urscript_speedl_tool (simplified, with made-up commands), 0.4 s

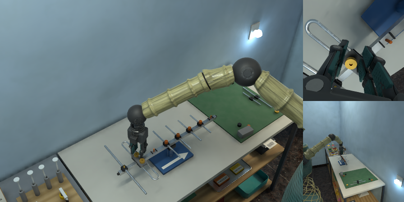R -67 1281 1089, -1 100 1, 90 1 -44, 32. Base. Camera 2231, 0 67 75, 100 0 0

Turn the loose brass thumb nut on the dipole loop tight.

speedl(in_tool([-0.008, -0.032, 0.000, -0.02, 0.00, -1.47]), a=5)
rq_move(184)
set_base([0.000, 0.000, 0.000])
